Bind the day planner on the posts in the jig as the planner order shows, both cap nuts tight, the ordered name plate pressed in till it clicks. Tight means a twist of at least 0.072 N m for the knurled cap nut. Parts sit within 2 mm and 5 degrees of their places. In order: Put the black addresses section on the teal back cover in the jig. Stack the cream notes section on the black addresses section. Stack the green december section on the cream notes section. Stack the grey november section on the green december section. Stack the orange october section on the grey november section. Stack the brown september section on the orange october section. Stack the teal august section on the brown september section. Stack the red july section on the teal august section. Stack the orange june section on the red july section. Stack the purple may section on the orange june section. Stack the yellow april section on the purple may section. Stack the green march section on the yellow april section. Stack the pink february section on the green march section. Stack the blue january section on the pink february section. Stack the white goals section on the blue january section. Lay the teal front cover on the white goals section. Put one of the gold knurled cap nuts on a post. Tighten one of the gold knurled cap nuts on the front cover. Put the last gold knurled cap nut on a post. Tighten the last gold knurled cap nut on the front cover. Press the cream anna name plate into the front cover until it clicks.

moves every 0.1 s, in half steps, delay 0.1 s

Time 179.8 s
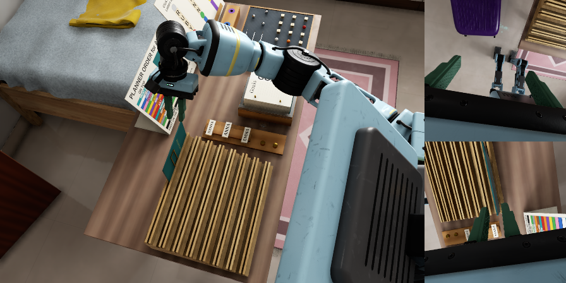C563 R458699369489592463404500528022e535676384 L490665234500600499528500596110e518621163

R500502500
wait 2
R500514500
R501530499
R501548499501500499500
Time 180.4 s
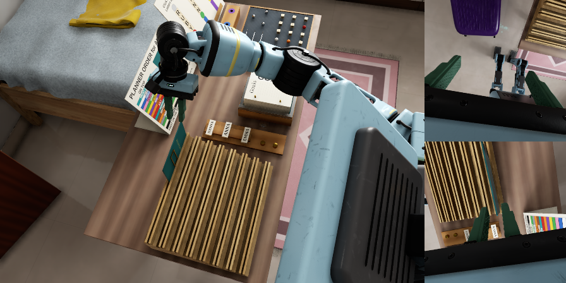C563 R458700369489592462404500528022e535677384 L490665234500600499528500596110e518621163

R500556500
R500550500
R501536501
R500516500
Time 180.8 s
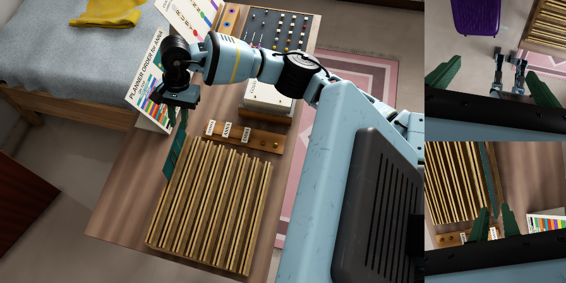C563 R458710368489592463404500528022e537683386 L490665234501600499528500596110e518621163

R500506500
hold
R500500500500500500478
hold
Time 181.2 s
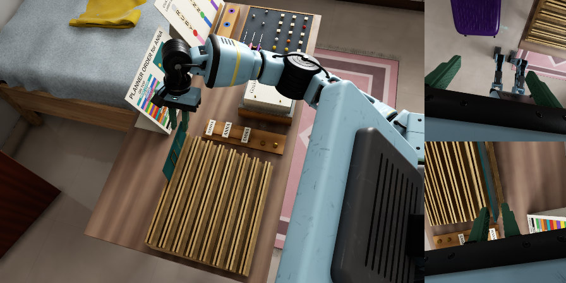C563 R458713368489592463404500528022e537684386 L490665234501600499528500596110e518621163

hold
hold
R500498500
R500486500
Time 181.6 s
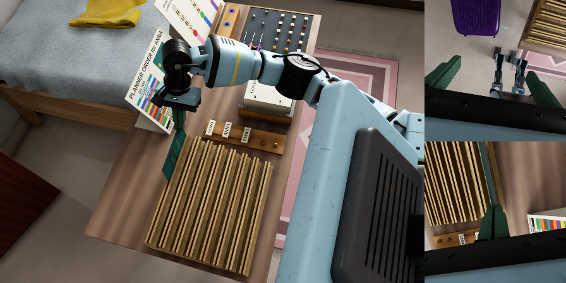C563 R458713368489592463404500528002e537684386 L490665234501600499528500596110e518621163

R500468500
R500444500
R500430500
R501438499
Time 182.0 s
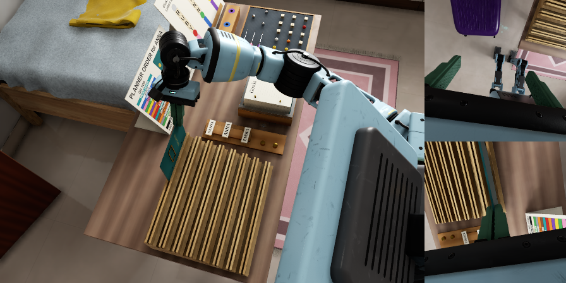C563 R458704369489592463404500528002e537681385 L490665234501600499528500596110e518621163

R501458499
R500478500
hold
hold
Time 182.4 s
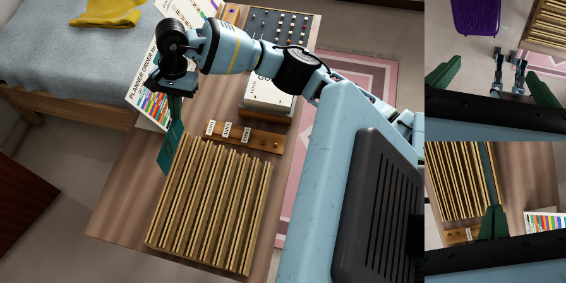C563 R459696369489592463404500528002e535675384 L490665234501600499528500596110e518621163

hold
R504484502496504498500
R513468505490510495500
R533462515480518491500e525488523
R553472524469528485500e542500542
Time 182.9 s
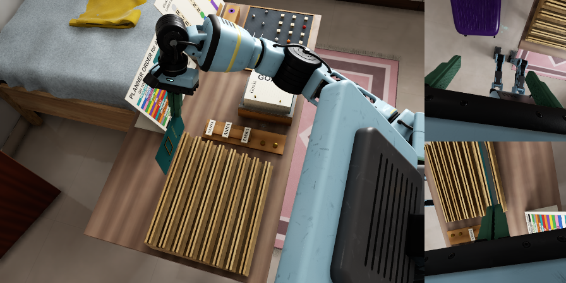C563 R460693369489591460405503531002e535674384 L490665234501600499528500596110e518621163

R572502536461536479500e570532560
R585536541456538476500
R592558546454540474500
R592564546456540476500
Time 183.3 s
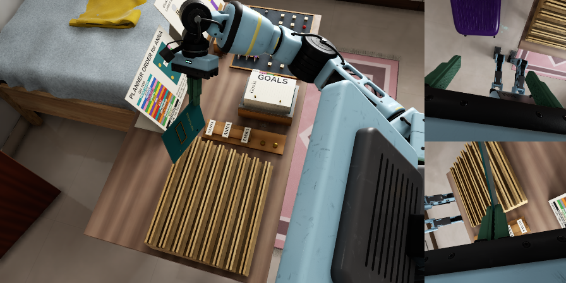C563 R474693376489580441417526550002e549680396 L490665234501600500528500596110e518621163

R592566548454540477500
R592566548454540477500
R592564551456542476500
R593558553456542476500
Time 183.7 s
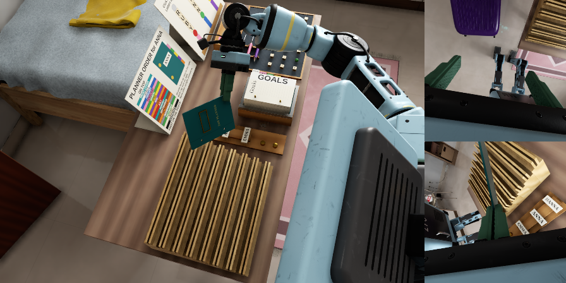C563 R493707385480559422441556558002e575692407 L490665234501600500528500596110e518621163

R596544556456540476500
R600530560456540476500
R603518563457540477500
R605510563457540477500
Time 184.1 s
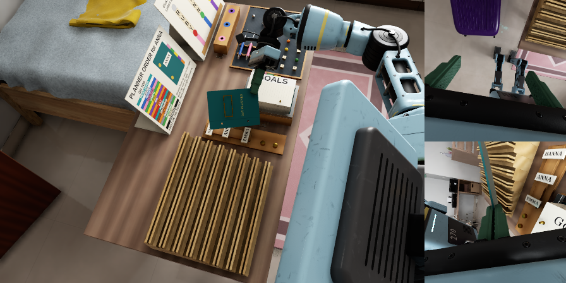C563 R514717397464538415470582549002e602690409 L490665234501600500528500596110e518621163

R603508563457540477500
R597512563458538479500
R578518551467530485500
R555524536476520489500
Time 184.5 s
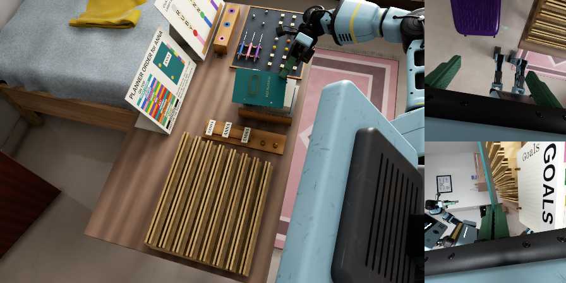C563 R536719411443519420497597525002e617676408 L490665234501600500528500596110e518621163

R529524517489510494500
R510520505496502498500
R500512500
R499506499500500500500
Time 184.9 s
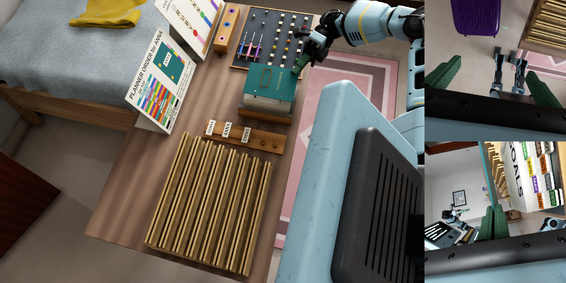C563 R543723416437514424504599514002e618675407 L490665234501600499528500596110e518621163

R500500500
hold
R500500500
R500506500
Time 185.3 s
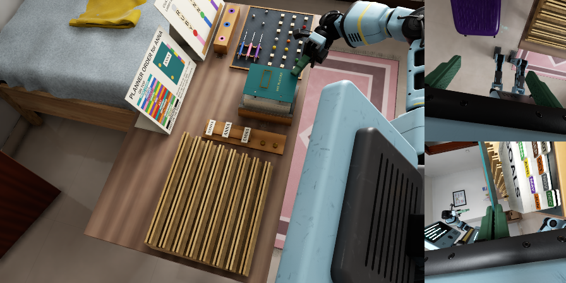C563 R543724416437514424504599514002e618675407 L490665234501600499528500596110e518621163

R500512500
R500518500
R500522500
R500520500
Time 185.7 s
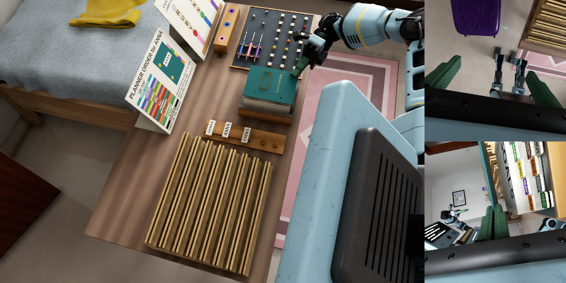C563 R543727416437514424504599515002e618676407 L490665234500600499528500596110e518621163

R500518500
R500512500
R500510500
hold
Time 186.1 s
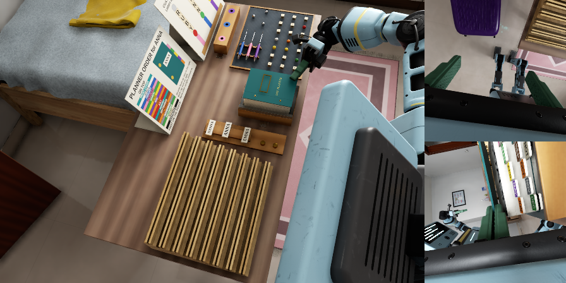C563 R543730416437514424504599514002e617679408 L490665234501600499528500596110e518621163

hold
hold
R500498500503500497511
R499496499506500497500
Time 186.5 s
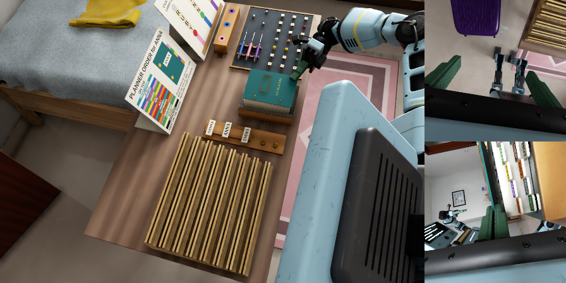C563 R543731416437514424504599515002e617680408 L490665234501600499528500596110e518621163

hold
R500500500
hold
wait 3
R507500507
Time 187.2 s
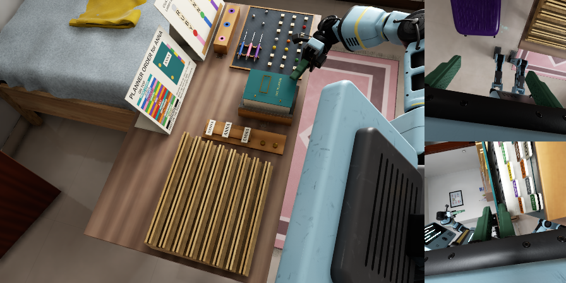C563 R543730416437516424505598517013e617678408 L490665234501600499528500596110e518621163

R515500516
R526502531
R534500539501498501500
R536492538510492505500
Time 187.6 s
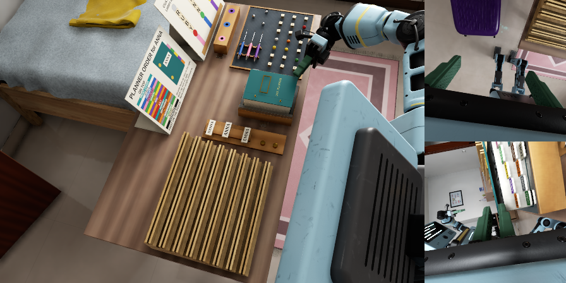C563 R547730420437516424505598517013e617679408 L490665234501600499528500596110e518621163

R529482528518484508500
R517472509528472515500
R506466489539462521523
R491468462544456524500
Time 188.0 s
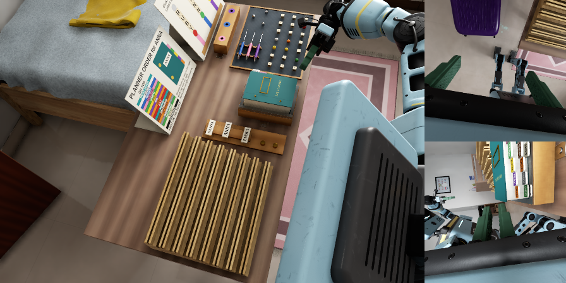C563 R552726425447524419493594532014e615681408 L490665234500600499528500596110e518621163

R478474436547456524500
R466482411547456524500e527460491
R461488397547454524500
R458492394547454524500
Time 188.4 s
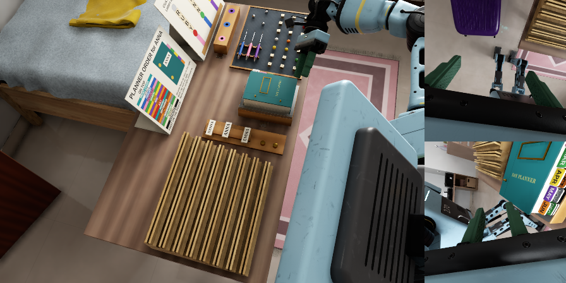C563 R547721410469545416462575555036e618674407 L490665234501600499528501596110e518621163

R458494397547454524500
R458498405546456526500
R460504414546456526500
R467510424547456524500
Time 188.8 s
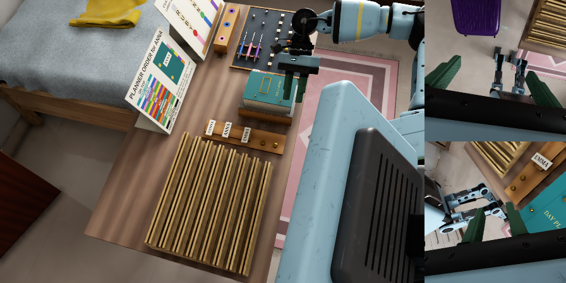C563 R539721389485569429431545557036e620672407 L490665234501600499528500596110e518621163

R468512431547454524500
R470514435546452526500
R471516440543450526500
R477522455539440524500
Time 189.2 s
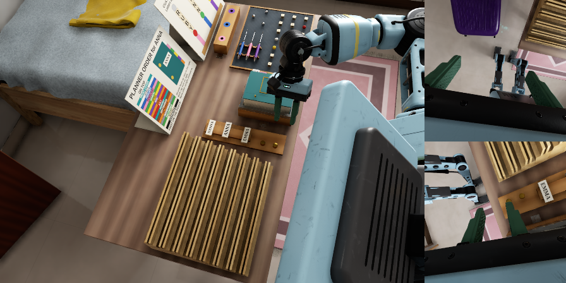C563 R532724374492588453408512538036e614678408 L490665234501600499528501596110e518621163

R487528471535428522500
R495534489529416519500
R501540499525406515500
R504544504524400514500
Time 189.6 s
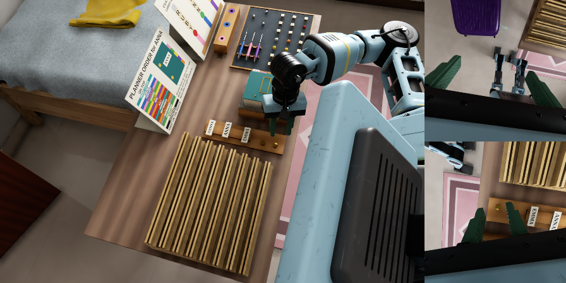C563 R530730369498596472402493483036e603688410 L490665234500600499528500596110e518621163

R503544506524400514500e475520499
R501544507524402514500e479514498
R500544506524406514500e486518497
R500546503518422511500
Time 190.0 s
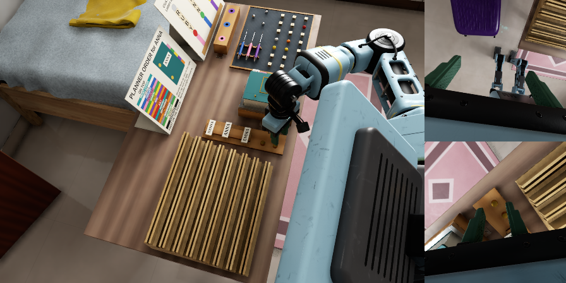C563 R530739370503599490440494420036e597694409 L490665234500600499528500596110e518621163

R500544503514442509500
R500534503508468506500
R501524501504488502500
R500512500500498500500
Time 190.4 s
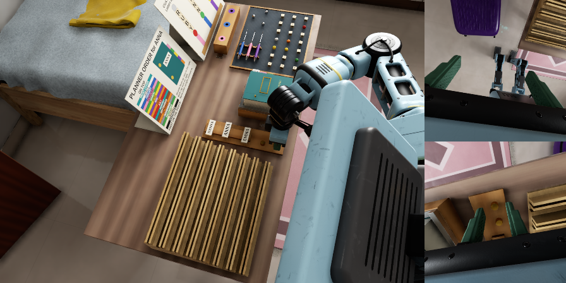C563 R530747371500600500473500404036e596697408 L490665234500600499528500596110e518621163

hold
hold
hold
R497506503500510500491
R493512504500520500500
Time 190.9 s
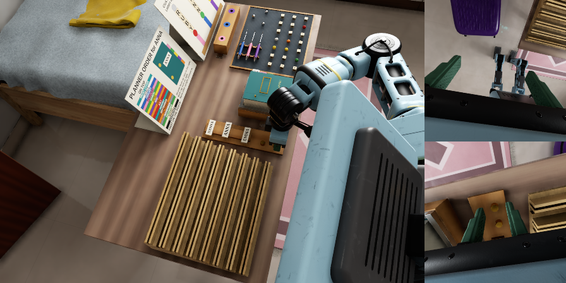C563 R530748371500600500473500404036e597697408 L490665234501600499528500596110e518621163

R493520504501526499500
R494524505501528499500
R496526504500520500500
R499522501
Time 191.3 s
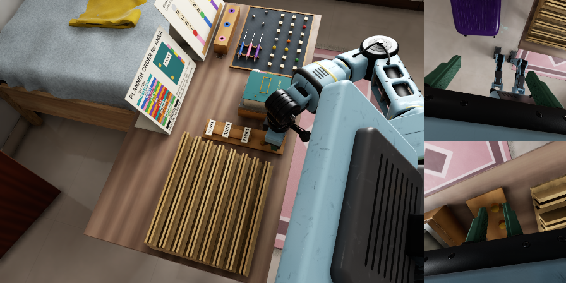C563 R528752372500600500457500410027e596699408 L490665234501600499528500596110e518621163

R500512500
R500504500
hold
R500500500500500500473
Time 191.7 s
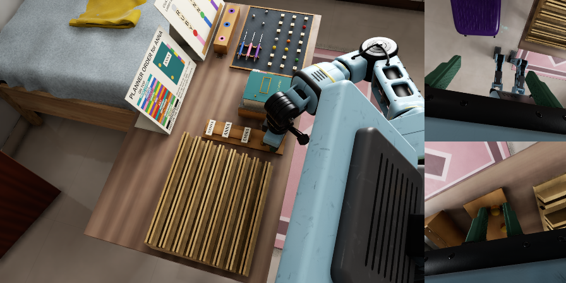C563 R528755372500600500454500411027e596700408 L490665234501600499528500596110e518621163

hold
hold
hold
R500498500
R500488500
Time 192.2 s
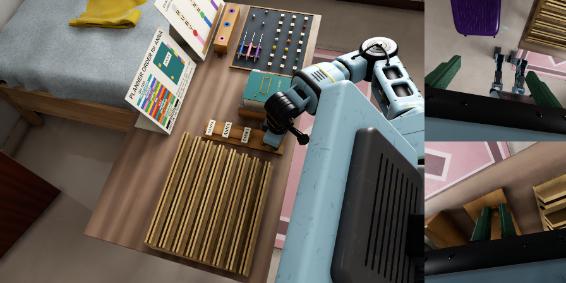C563 R528755372500600500454500411015e596700408 L490665234501600499528500596110e518621163

R500476500
R500458500
R500446500
R500452500
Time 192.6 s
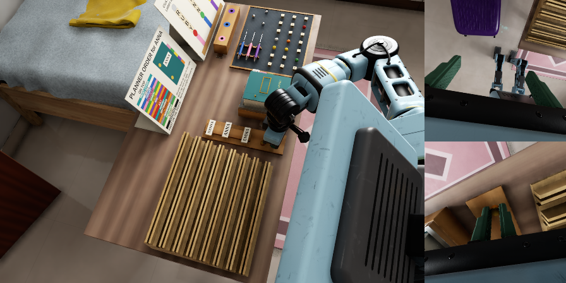C563 R528750372500600500454500411015e596699408 L490665234501600499528500596110e518621163

R500468500
R500484500
hold
hold
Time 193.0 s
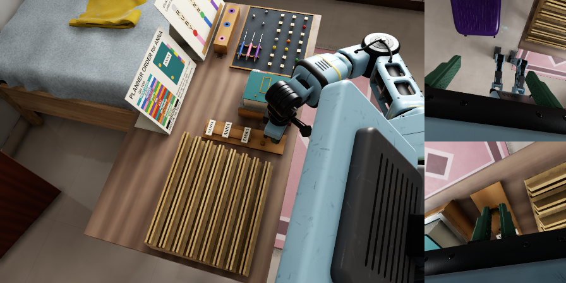C563 R528743372500600500454500411015e595697408 L490665234501600499528500596110e518621163

hold
R500488500500498500500
R500470500500496500500
R499444501500490500500
R500426506500486500500
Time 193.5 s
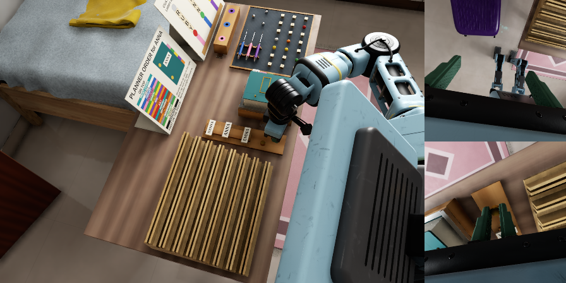C563 R528740372500600500455500411015e595696409 L490665234501600499528500596110e518621163

R502426523500486500500
R504436543500484500500
R508456567500484500500
R510474584500484500500
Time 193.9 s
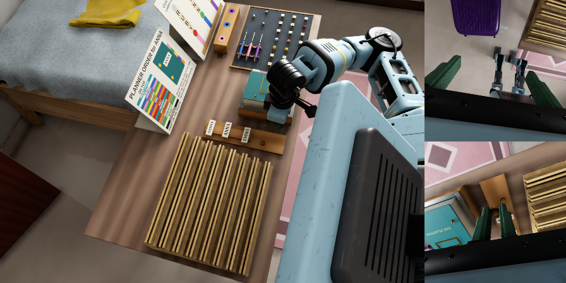C563 R528725377500600500465500406015e595692409 L490665234501600499528500596110e518621163

R510486589500486500500
R508494585500486500500
R506506565503490500500
R504516543503494500500
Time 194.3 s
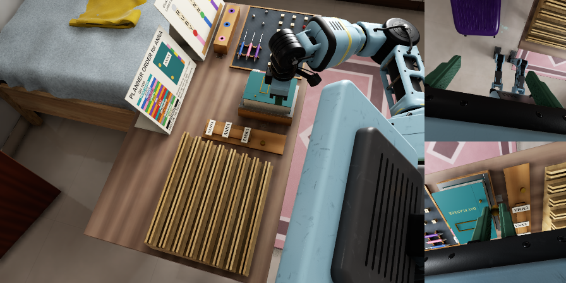C563 R530721395500600499475499403015e603686410 L490665234500600499528500596110e518621163

R502520520
R500516506
R500510500
hold
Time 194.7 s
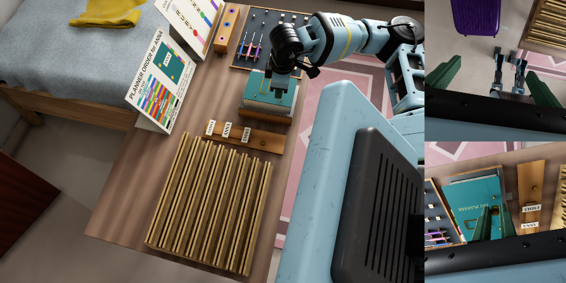C563 R531724401500600500478500402015e605685410 L490665234501600499528500596110e518621163

hold
hold
R506504497
R510510496499500501500
R510520496
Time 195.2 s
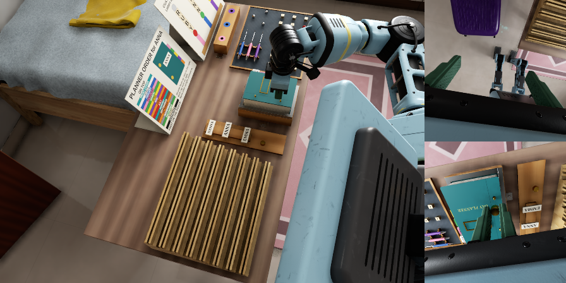C563 R531725400500600500478500402015e606684410 L490665234501600499528500596110e518621163

R506526497
R503528497
R501522501
R501514501
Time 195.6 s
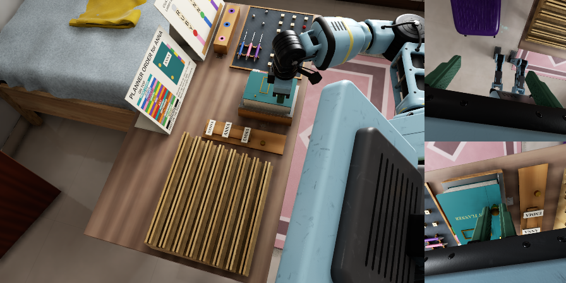C563 R533730400500600500478500402015e609683409 L490665234501600499528500596110e518621163

R500510500
hold
hold
R500502500499544499500
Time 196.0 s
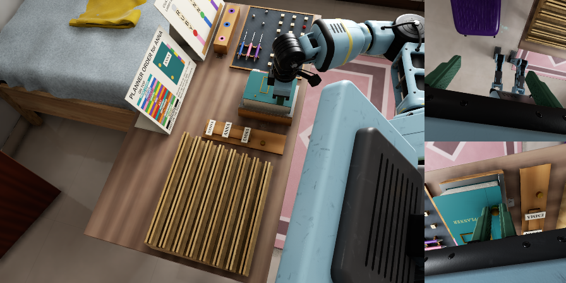C563 R533732400500600500478500402015e609683409 L490665234500600499528500596110e518621163

R500502500499586499500
R500502500499604499500
R499502499499606499500
R499502499499608499500
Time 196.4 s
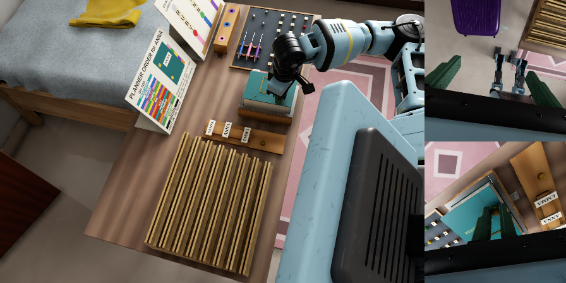C563 R533732400500600500434500424015e609683409 L490665234501600499528500596110e518621163

R500502500499606499500
R500502500500606497500
R500502500500606497500
R500502500499604499500
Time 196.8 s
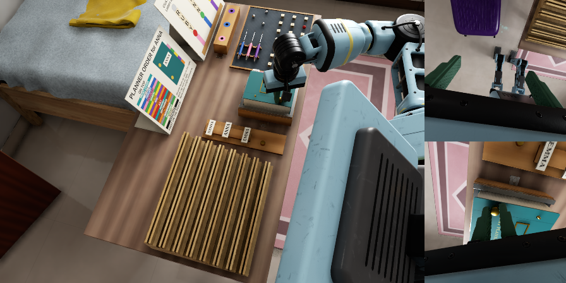C563 R533732400499600500400499493015e609683409 L490665234500600499528500596110e518621163

R500502500499604499500
R500502500499606499500
R500502500500606497500
R500502500500606497500
